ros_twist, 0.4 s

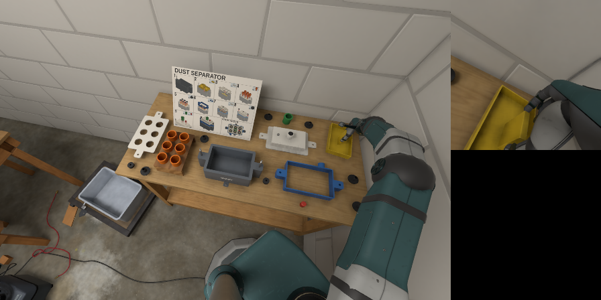R 756 302 67, -1 3 -100, 94 34 0, 39, tips 15 9 124, 15 84 125, 6 43 74. Base. Head 54 61. Camera -21 227 823, 29 40 -87, 81 -58 0

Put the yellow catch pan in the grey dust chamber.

twist: {linear: {x: 0.001, y: 0.000, z: -0.002}, angular: {x: 0.00, y: 0.00, z: 0.00}}
gripper: {position: 0.032}
thumb: {thumb_x: 0.000, thumb_y: 0.010, thumb_z: 0.000}
index: {index_x: 0.000, index_y: -0.014, index_z: 0.000}
middle: {middle_x: 0.000, middle_y: 0.000, middle_z: 0.000}
cmd_vel: {linear: {x: 0.000, y: 0.000}, angular: {z: 0.000}}
head: {pan: 0.00, tilt: 0.00}
